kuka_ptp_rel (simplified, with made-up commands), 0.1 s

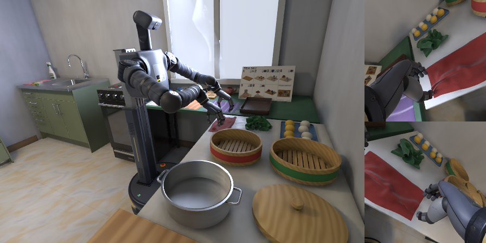R joints 68 25 -95 115 30 -89 96, 472 -27 63, 0 0 -100, 100 -5 0, 48, tips 15 15 124, 21 78 126, 4 78 125, -12 78 122, -27 81 110. L joints 37 52 -55 122 28 -76 58, 489 198 64, 0 -1 -100, -100 4 0, 48, tips 15 -15 124, 21 -78 125, 4 -78 125, -13 -78 122, -28 -81 109. Torso joints 682. Base. Camera 708 -1027 521, -38 84 -39, 92 38 -8

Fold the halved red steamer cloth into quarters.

R: PTP_REL {A1 0.24, A2 0.56, A3 0.35, A4 0.84, A5 0.37, A6 -0.40, A7 -0.15}
L: PTP_REL {A1 0.14, A2 0.56, A3 0.39, A4 0.56, A5 0.63, A6 -0.24, A7 -0.10}
L: GRIP(48.0)
